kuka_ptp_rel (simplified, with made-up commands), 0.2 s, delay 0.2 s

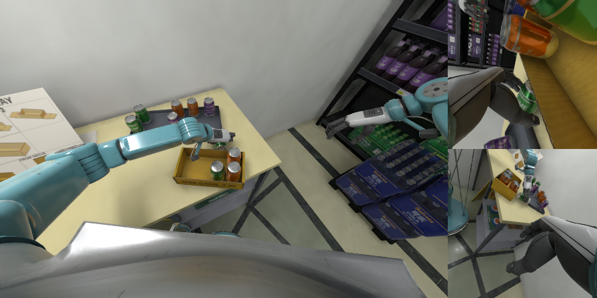R joints 54 53 -37 67 97 -87 -73, 499 -386 993, 0 0 -100, 24 97 0, 67, tips 15 6 125, 21 88 126, 4 88 125. L joints 52 31 -73 95 35 -44 -16, 525 68 887, 48 14 -87, -27 96 0, 73, tips 15 -2 125, 21 -90 125, 4 -91 125. Torso joints 375. Base. Camera 117 7 1420, 56 6 -83, 10 -99 0

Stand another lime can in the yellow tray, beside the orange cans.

L: PTP_REL {A1 -0.02, A2 0.00, A3 -0.01, A4 -0.06, A5 0.01, A6 0.06, A7 -0.03}
L: GRIP(67.9)
L: SET_thumb({thumb_x -0.1, thumb_y -3.9, thumb_z 0.0})
L: SET_index({index_x 0.0, index_y 6.2, index_z 0.0})
L: SET_middle({middle_x 0.0, middle_y 5.7, middle_z 0.0})
